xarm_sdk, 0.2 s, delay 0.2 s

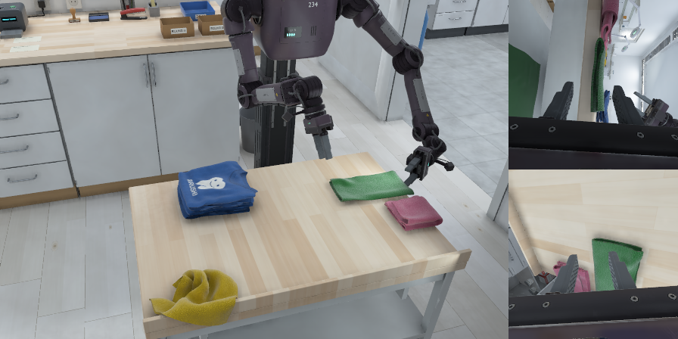R 598 -76 941, 49 14 -86, -87 -1 -50, 40. L 589 246 798, 55 -83 -8, 0 -9 100, 52. Base. Camera 1703 -623 1713, -79 23 -56, 27 96 2
right.set_servo_cartesian([598.4, -76.3, 941.1, -149.7, 6.8, -85.6])
right.set_gripper_position(312)
left.set_servo_cartesian([589.4, 246.3, 797.9, 94.3, -2.6, 33.2])
left.set_gripper_position(404)
base.move(0.0, 0.0, 0.0)

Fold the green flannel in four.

right.set_servo_cartesian([598.4, -76.3, 941.0, -149.7, 6.8, -85.6])
left.set_servo_cartesian([601.2, 229.1, 798.0, 94.0, -3.0, 33.2])
left.set_gripper_position(381)
